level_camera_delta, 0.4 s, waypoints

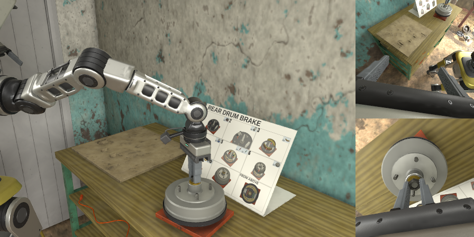R 41 487 853, 0 100 0, -39 0 92, 21. L -728 242 1389, 74 64 -20, -33 9 -94, 110. Base. Camera 631, -1 34 94, 100 2 0

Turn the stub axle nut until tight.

R500498499500501500514 L500500500 B500500500
